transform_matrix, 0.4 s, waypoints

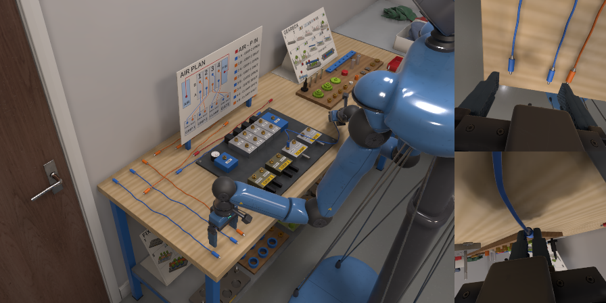R 469 -439 40, 58 -49 -65, 65 76 1, 11. L 386 458 85, 0 0 -100, 0 -100 0, 94. Base. Camera -212 1165 1279, 48 -58 -66, -76 -65 2
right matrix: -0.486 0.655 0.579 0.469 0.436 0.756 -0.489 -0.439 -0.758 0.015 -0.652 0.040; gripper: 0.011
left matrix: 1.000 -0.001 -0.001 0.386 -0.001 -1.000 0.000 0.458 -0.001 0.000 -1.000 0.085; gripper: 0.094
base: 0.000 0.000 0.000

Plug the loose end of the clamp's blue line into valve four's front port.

right matrix: -0.370 0.830 0.417 0.512 0.822 0.502 -0.270 -0.368 -0.433 0.243 -0.868 0.077; gripper: 0.000
left matrix: 1.000 -0.001 0.000 0.385 -0.001 -1.000 0.000 0.458 0.000 0.000 -1.000 0.085
